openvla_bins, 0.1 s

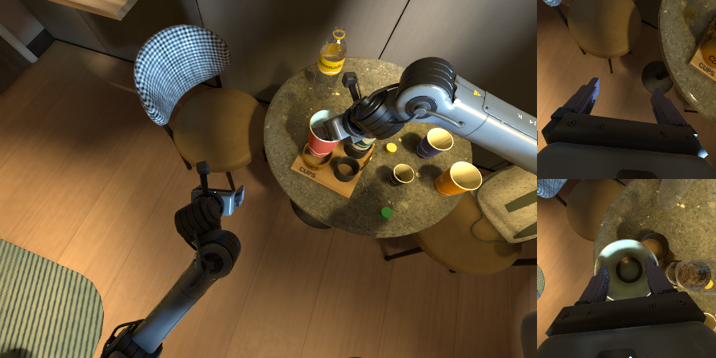R 160 -138 648, -23 -10 97, 89 -44 16, 63. L -125 30 675, 5 -23 97, 100 8 -3, 91. Base. Camera 1541, 0 -36 -93

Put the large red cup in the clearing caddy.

128 131 132 128 128 128 176 128 128 128 128 128 128 247 128 128 128
